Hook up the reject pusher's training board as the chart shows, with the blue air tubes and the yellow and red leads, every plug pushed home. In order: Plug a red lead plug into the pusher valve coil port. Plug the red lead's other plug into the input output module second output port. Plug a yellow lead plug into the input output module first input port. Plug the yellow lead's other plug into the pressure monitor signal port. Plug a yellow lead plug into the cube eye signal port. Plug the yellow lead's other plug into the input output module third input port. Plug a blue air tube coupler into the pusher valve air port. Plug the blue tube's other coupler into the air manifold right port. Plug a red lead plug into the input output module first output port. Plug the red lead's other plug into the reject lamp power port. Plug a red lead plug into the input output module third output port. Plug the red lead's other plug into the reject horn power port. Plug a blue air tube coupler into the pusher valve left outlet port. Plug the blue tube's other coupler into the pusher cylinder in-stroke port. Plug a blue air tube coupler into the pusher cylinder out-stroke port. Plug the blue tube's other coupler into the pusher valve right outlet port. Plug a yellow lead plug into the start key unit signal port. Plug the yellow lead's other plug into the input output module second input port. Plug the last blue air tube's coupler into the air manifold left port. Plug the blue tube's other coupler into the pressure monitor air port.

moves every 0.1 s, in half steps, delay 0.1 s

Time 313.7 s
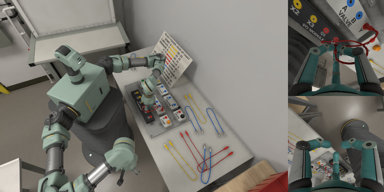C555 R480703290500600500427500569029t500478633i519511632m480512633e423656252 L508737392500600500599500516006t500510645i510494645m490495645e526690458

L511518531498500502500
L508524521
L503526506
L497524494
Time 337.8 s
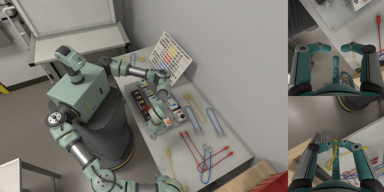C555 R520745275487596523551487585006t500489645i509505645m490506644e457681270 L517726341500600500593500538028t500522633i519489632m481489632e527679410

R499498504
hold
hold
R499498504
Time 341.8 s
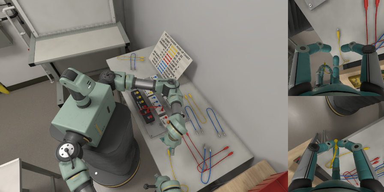C555 R520745274487596523552487584006t500489645i509505645m490506644e468688224 L538727320500600500587500550028t500522633i519489632m481489632e538679390

R486496511 B505496503
R489496508 B503497502
R493498507 B502498501
R495498507
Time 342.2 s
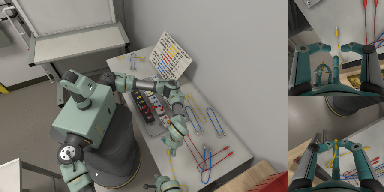C555 R520745274487596523552487584006t500489645i509505645m490506644e469689221 L539726319500600500586500551028t500522633i519489632m481489632e539679389

hold
hold
R498496502
hold
hold
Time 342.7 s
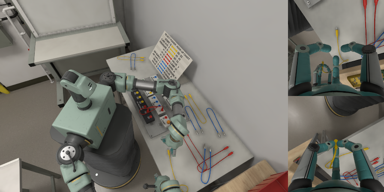C555 R519745275487596523552487584006t500489645i509505645m490506644e469689221 L539726319500600500586500551028t500522633i519489632m481489632e539679389

R498498502 L498506502500506500500
L499516504500512500500
L497534507500524500500
L497552509500536500500
L497574509500546500500
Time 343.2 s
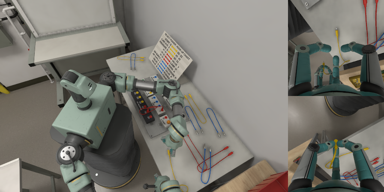C555 R519745275487596523552487584006t500489645i509505645m490506644e469689221 L539729319500600500589500546028t500522633i519489632m481489632e539680389

L497592509500550500500
L497602509500546500500
L495604509500538500500
L497598507500524500500
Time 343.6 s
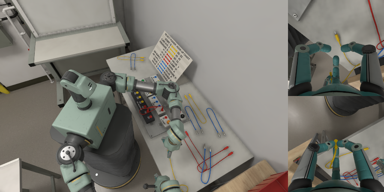C555 R519745275487596523552487584006t500489645i509505645m490506644e469689221 L539743320500600500598500521028t500522633i519489632m481489632e539688390

L497588505498512498500
L499574504
L498560502
R498496502 L498544502500500500500
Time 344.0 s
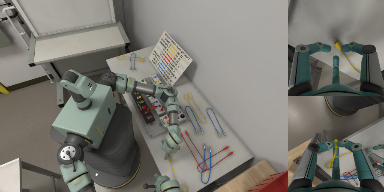C555 R519745275487596523552487584006t500489645i509505645m490506644e469689221 L539759321500600500599500510028t500522633i519489632m481489632e537697391

Ri470483474 L498530502t500495500i497501501m503502501
L498516502i496502501m504502501
Lt500495499i496502500m504502500
Lt500496500i496502500m504502500
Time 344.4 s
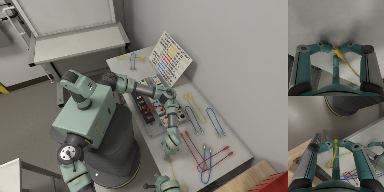C555 R519745275487596523552487584006t500489645i509505645m490506644e469689221 L539765321500600500600500510022t500518632i517490632m483490632e536701391

Li496502500m504502500
Lt500502500i500500501m500500501
L496504503500500500500t500499499i497502498m503502498
Lt500496497i493504495m506504495
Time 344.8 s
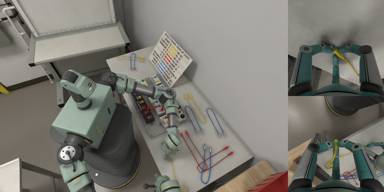C555 R519745275487596523552487584006t500489645i509505645m490506644e469689221 L539765321500600500600500510016t500516632i514491632m486492632e536701391

Lt500493496i491506494m509506494
Lm507505495
Lt500493497i494506496m505504497
hold
